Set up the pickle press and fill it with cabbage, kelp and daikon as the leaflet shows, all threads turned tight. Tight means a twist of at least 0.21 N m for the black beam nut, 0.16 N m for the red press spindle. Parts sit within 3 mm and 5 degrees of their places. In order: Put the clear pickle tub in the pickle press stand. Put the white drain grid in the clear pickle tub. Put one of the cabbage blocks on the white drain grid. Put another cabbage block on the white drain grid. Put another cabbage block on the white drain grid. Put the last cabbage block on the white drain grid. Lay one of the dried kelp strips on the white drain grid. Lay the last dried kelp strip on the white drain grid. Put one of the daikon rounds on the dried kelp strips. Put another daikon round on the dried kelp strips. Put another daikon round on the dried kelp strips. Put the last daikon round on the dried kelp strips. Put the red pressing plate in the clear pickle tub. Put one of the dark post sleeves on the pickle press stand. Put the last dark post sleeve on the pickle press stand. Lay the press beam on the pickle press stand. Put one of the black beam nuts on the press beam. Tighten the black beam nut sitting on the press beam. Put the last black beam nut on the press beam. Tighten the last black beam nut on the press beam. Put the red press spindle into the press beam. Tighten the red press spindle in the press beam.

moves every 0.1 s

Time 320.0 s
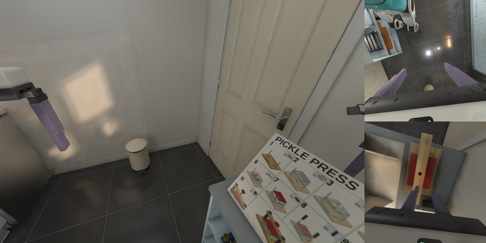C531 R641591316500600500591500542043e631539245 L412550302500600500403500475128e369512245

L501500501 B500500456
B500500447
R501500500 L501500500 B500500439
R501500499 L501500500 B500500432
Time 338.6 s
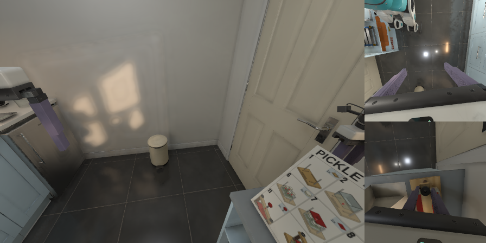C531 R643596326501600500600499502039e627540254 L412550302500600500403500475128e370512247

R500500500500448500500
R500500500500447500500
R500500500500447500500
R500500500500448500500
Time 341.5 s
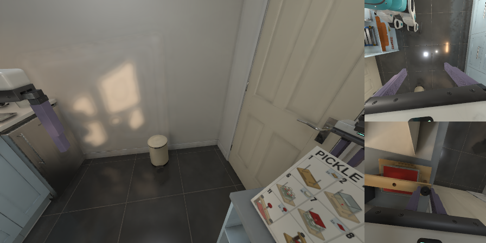C531 R642597326500600500489500599031e627541254 L412551302500600500403500475128e370512247

R500500500500555500500e500497500 Le501500500
R500500500500555500500
R500500500500555500500
R500500500500555500500
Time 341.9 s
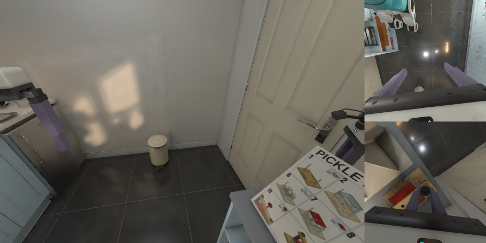C531 R642596326500600500566500575031e627540254 L412550302500600500403500475128e370511246

R500500500500555500500
R500500500500555500500
R500500500500555500500
R500500500500556500500
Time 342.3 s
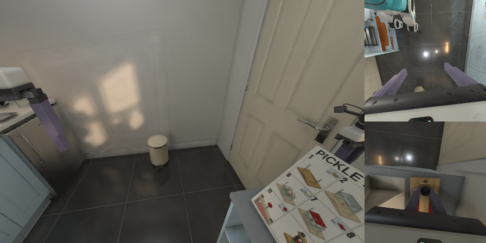C531 R642596326500600500600500501031e627540254 L412550302500600500403500475128e370511246

R500500500500556500500
R500500500500555500500
R500500500500555500500
R500500500500555500500
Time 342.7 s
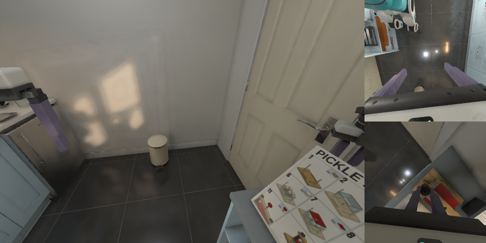C531 R643596326500600499567499426031e627541254 L412550302500600500403500475128e370511246

R500500500501555500500e502498498
R500500500501555500500 Le500502502
R500500500500555500500
R500500500500555500500
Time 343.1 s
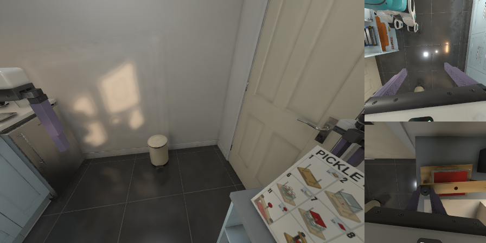C531 R643596326500600500490500400031e627541254 L412550302500600500403500475128e370512247

R500500500500555500500
R500500500500555500500
R500500500501555500500e502498499
R500501500501555500500
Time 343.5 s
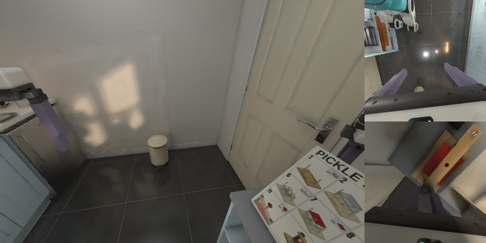C531 R642597326500600500420500440031e627541254 L412551302500600500403500475128e370512247

R500500500500543500500
R500500500500521500500
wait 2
R500500500500500500510
R500500500500500500508
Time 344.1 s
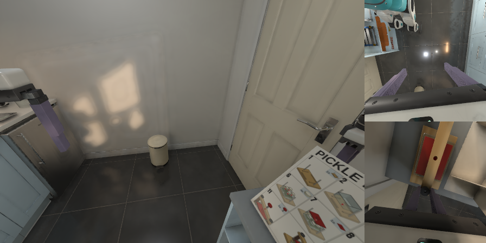C531 R642597326500600500406500466031e627541254 L412551302500600500403500475128e370512247

hold
hold
hold
hold
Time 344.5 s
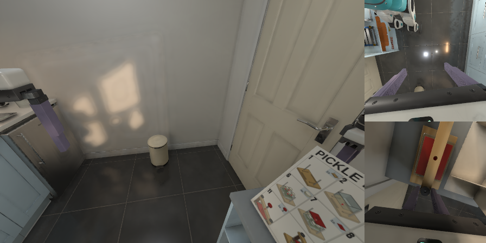C531 R642597326500600500406500466039e627541254 L412551302500600500403500475128e370512247

R500500500500496500500
R500500500500478500500
R500500500500458500500
R500500500500449500500
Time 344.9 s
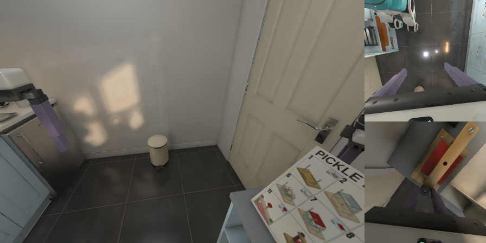C531 R643597326500600500429500430039e627541254 L412551302500600500403500475128e370512247

R500500500500448500500
R500500500500448500500
R500500500500448500500
R500500500500448500500
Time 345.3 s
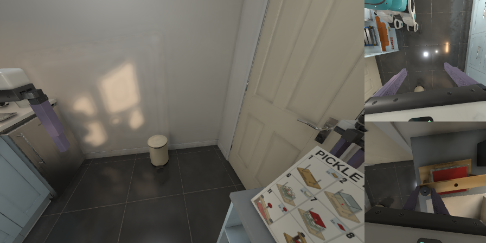C531 R643597326500600500500500400039e627541254 L412551302500600500403500475128e370512247

R500500500500448500500
R500500501500447500500
R500500501500447500500
R500500500501448500500
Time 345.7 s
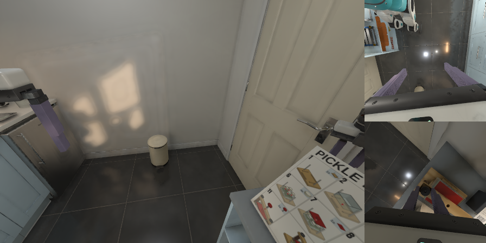C531 R642597326500600500572500430039e627541254 L412551302500600500403500475128e370512247

R500500500501448500500
R500500500500448500500e500496499 Le500501500
R500500500500448500500
R500500500500448500500
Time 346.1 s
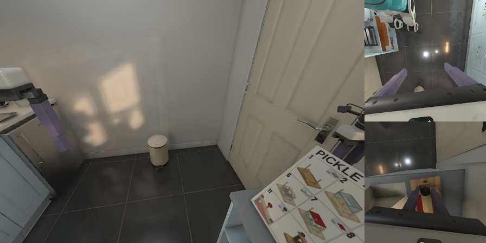C531 R642596326500600500600500502039e627540254 L412551302500600500403500475128e370512247

R500500499500448500500
R500500500500448500500
R500500500500448500500
R500500500500448500500
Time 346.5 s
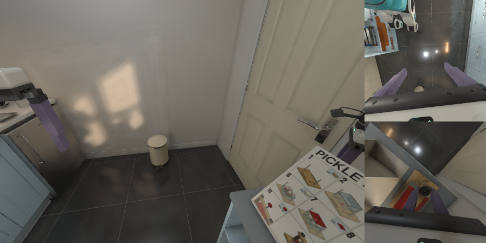C531 R642597326500600500569500573039e627540254 L412551302500600500403500475128e370512247

R500500500500447500500
R500500500500447500500
R500500500500448499500
R500500500500448499500
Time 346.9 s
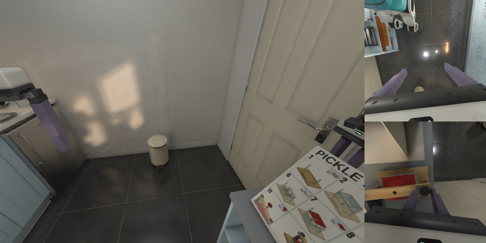C531 R642597326500600500496500600039e627540253 L412551302500600500403500475128e370512247

R500500500500448500500
R500500500500448500500
R500500500500451500500
R500500500500467500500
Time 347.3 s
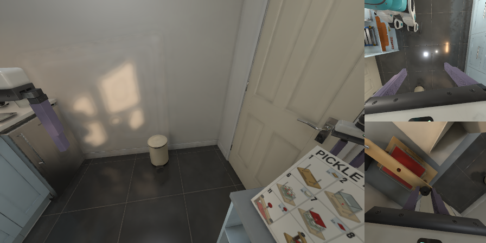C531 R642597326500600501430499571039e627540253 L412551302500600500403500475128e370512247

R500500500500484500500
R500500500500494500500
hold
hold
R500500500499500500485
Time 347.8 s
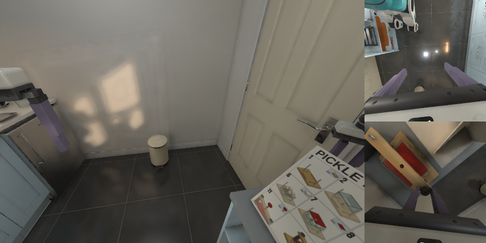C531 R642597326500600501424499565039e627540253 L412551302500600500403500475128e370512247

hold
R500500500
hold
hold
hold
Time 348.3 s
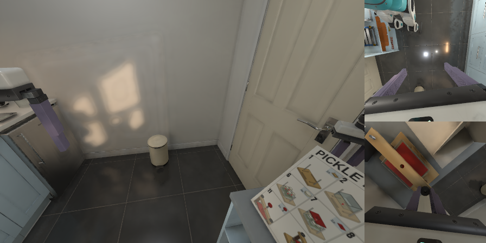C531 R642597326500600500424500565029e627540254 L412551302500600500403500475128e370512247

R500500500501504500494
R500500500501523500500
R500500500500544500500e501497499 Le500500499
R500500500500553500500
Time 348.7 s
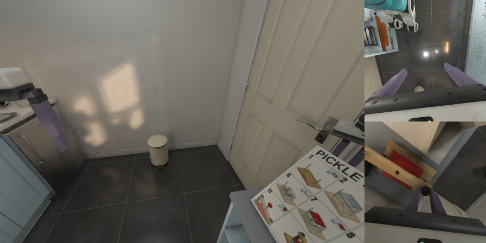C531 R642596326500600500450500587029e627540254 L412550302500600500403500475128e370512247

R500500500500555500500
R500500500500555500500
R500500500500555500500
R500500500500555500500
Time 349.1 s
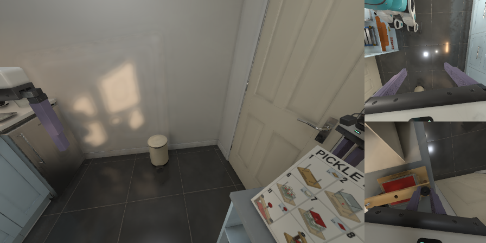C531 R642596326500600500530500595029e627540254 L412550302500600500403500475128e370512247

R500500500500555500500
R500500500500555500500
R500500500500555500500
R500500500500555500500
